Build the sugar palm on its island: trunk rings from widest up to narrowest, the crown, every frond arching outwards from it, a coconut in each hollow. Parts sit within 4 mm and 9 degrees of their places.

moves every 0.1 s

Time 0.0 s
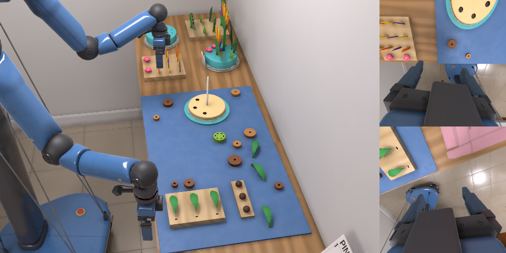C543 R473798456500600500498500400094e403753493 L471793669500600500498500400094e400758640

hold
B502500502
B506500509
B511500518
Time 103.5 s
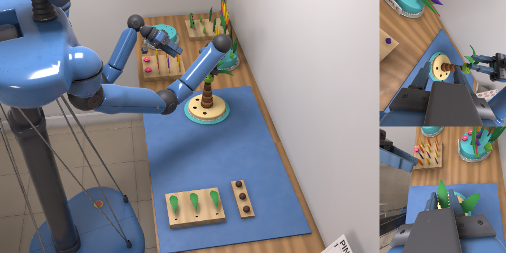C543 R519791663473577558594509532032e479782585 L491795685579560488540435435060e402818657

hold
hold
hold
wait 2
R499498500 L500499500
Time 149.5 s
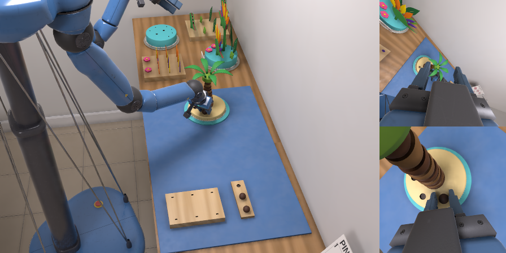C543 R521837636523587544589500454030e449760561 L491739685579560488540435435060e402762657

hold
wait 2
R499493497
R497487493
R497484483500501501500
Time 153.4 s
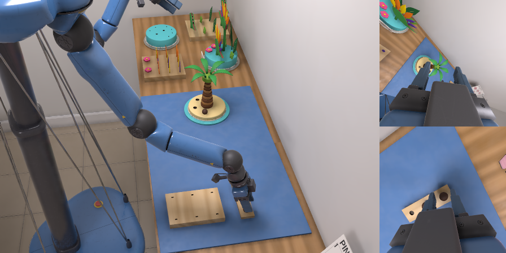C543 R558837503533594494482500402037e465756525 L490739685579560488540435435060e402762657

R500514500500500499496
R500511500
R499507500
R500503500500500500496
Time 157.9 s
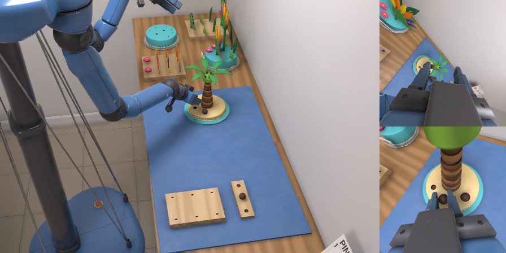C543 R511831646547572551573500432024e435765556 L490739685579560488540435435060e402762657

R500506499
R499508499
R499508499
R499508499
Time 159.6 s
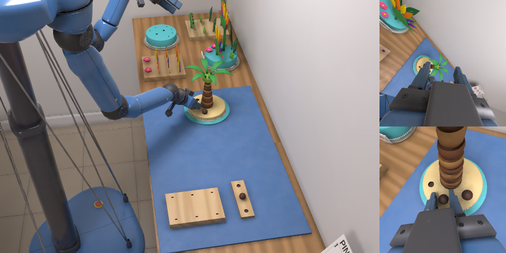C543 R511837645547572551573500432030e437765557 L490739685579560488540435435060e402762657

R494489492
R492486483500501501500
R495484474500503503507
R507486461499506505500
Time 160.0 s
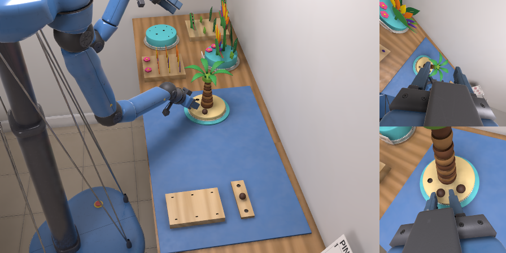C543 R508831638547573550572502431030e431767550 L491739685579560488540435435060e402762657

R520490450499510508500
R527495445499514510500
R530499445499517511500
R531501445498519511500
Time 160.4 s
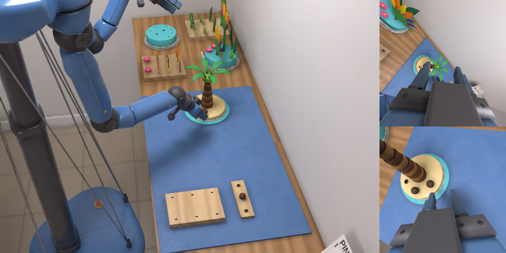C543 R519828615545580540557510418037e430768544 L490739685579560488540435435060e402762657

R530501444497520511500
R529502443497521511500
R528503441497522510500
R525504440497523509500
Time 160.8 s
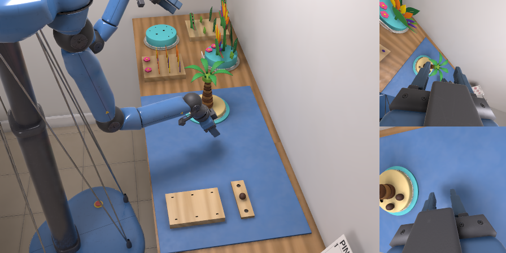C543 R531829591541588524527514405037e435767544 L490739685579560488540435435060e402762657

R524503440496524508500
R523503440496524507500
R522503439496523506500
R520503439495523505500
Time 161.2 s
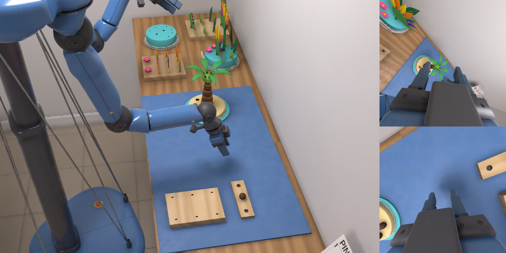C543 R540830568537593509496511401037e443766542 L491739685579560488540435435060e402762657

R518502438495522503500
R518502438495521502500
R517501438495519502500
R516500440496516501500
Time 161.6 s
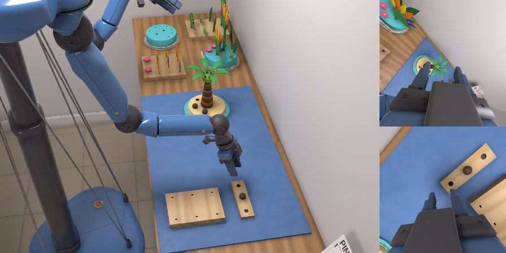C543 R549831538531594490461503408037e452763539 L490739685579560488540435435060e402762657

R515500445497513500500
R513499458498508500500
R510499472
R505499485
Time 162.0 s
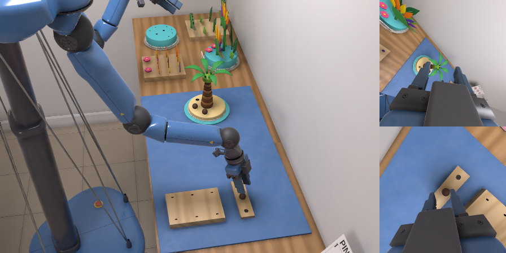C543 R555831519529594484450500414037e459760534 L491739684579560488540435435060e402762657

R502499494
hold
hold
hold
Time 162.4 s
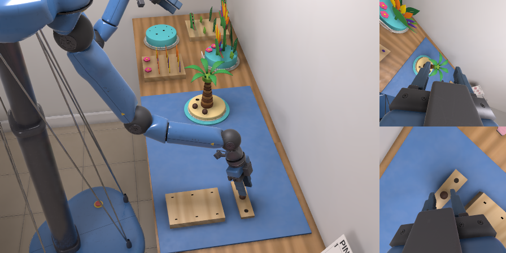C543 R555831517529594483450500413037e460759533 L490739685579560488540435435060e402762657

hold
R500504500
R499509500499500499500
R499513500
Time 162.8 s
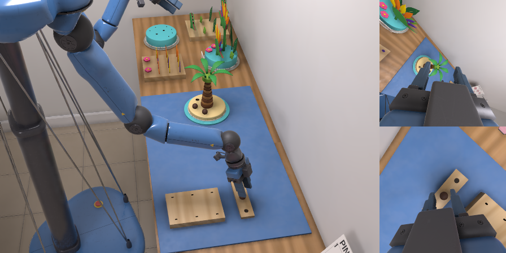C543 R555834517530594483450500413037e460759533 L491739685579560488540435435060e402762657

R500515501
R500514500
R500514500500500500496
R500511500
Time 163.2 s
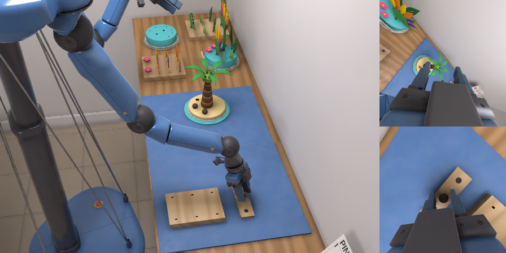C543 R555841517530594482450500414037e462758533 L491739685579560488540435435060e402762657

R500507500
hold
hold
R500500500500500500496
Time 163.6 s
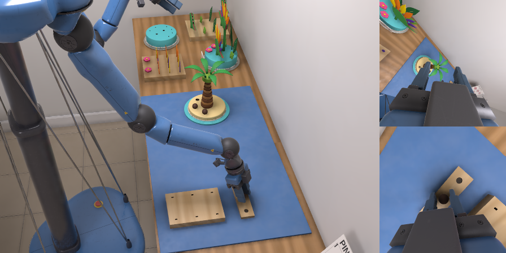C543 R555842517530594482450500413030e463758533 L491739685579560488540435435060e402762657

hold
R500500500500500500496
hold
R499499500500500500496
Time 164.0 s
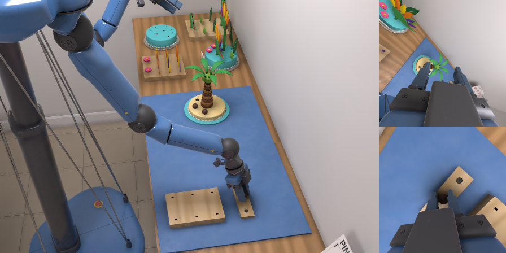C543 R555842517530594482450500413025e463758533 L491739685579560488540435435060e402762657

hold
R500500500500500500496
hold
hold
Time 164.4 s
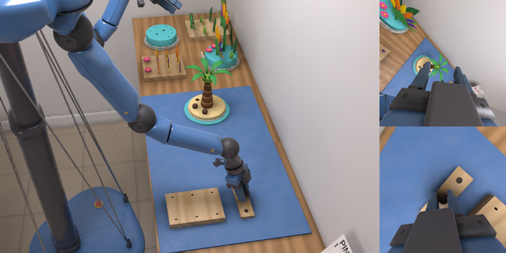C543 R555842517530594482450500413024e463758533 L491739685579560488540435435060e402762657

R500495500
R499491502500499500500
R495490511501496500500
R490491522502493500500
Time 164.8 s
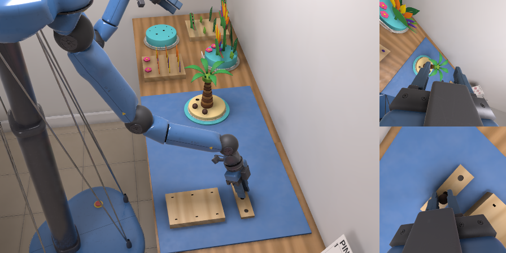C543 R554839521531594485453501412024e460759534 L491739685579560488540435435060e402762657

R485492536503490500500
R481492547503487499500
R478492553503485499500
R477492555504484499500
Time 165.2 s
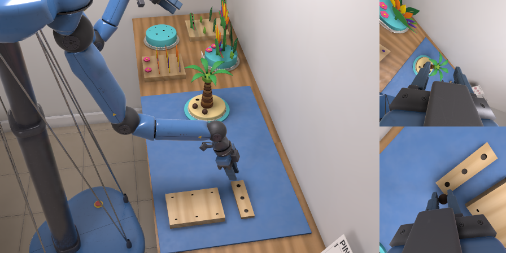C543 R545835541534594495472505404024e449764538 L491739685579560488540435435060e402762657

R478492555504484498500
R478493555504484497500
R478494555504484497500
R478493555504485496500
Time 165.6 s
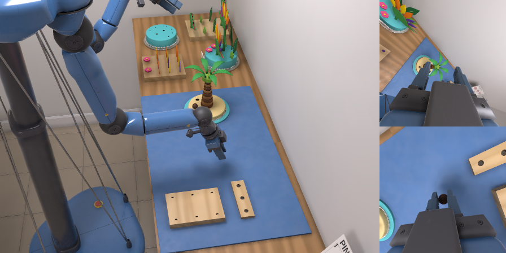C543 R535832566537592508496511401024e437767541 L491739685579560488540435435060e402762657

R479493556504485496500
R478493556504484495500
R478493556503484495500
R478493556503485494500
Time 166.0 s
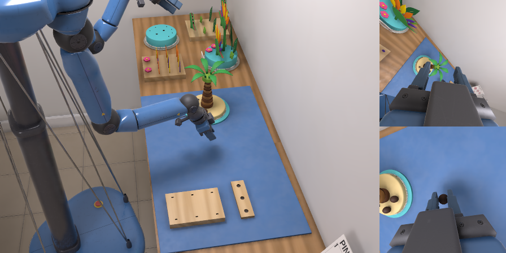C543 R525829590541589522520514403024e431768542 L490739685579560488540435435060e402762657

R479493556503485494500
R479494556503485493500
R480494556503485493500
R479494556503486493500
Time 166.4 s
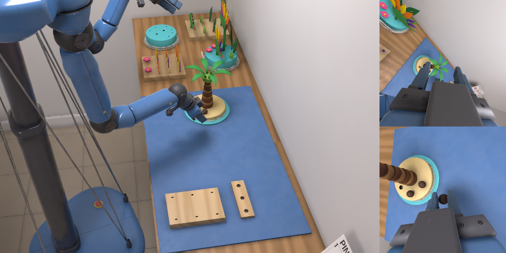C543 R517826611543584533540515409024e429768544 L491739685579560488540435435060e402762657

R480494557503486492500
R482495558502486491500
R485498558501486491500
R489502558501486491500
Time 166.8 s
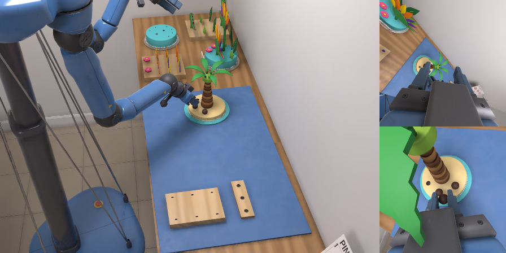C543 R509825637546577544559510420024e431767550 L490739685579560488540435435060e402762657

R499508555500487491500
R509513548499488492500
R515513534498492494500
R515510520499496496500
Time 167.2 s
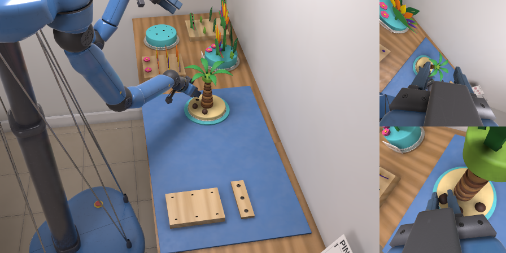C543 R512830658547572551573501432024e440762565 L491739685579560488540435435060e402762657

R510505509
R504502502
R501500499
hold
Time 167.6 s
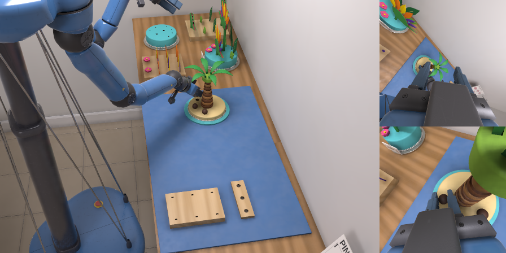C543 R514831659547572551574500432024e443760569 L490739685579560488540435435060e402762657

hold
R500500500499500500500
hold
hold
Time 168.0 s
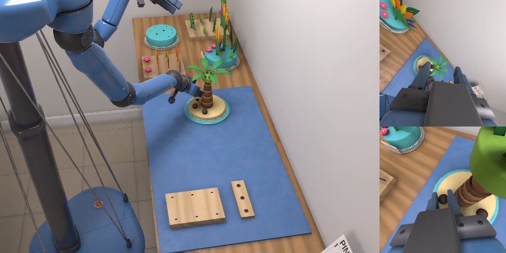C543 R514831659547572551574500432024e443760569 L491739685579560488540435435060e402762657

R500502500
R500505500
R500507500
R500507500
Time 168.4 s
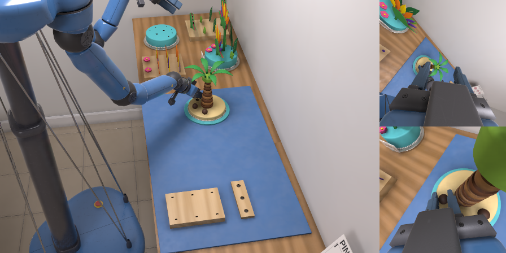C543 R514833659547572551574500432024e443759570 L490739685579560488540435435060e402762657

R500507500
R500507500
R500506500
R499504499500499500510
